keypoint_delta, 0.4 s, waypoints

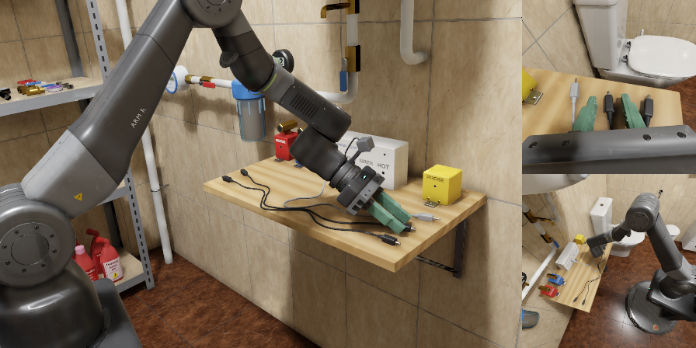R 235 426 776, 70 58 -42, -51 0 -86, 36. Base. Camera 445, -3 37 93, 100 8 0

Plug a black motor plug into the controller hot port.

R500500500481500470518500532 B500500500
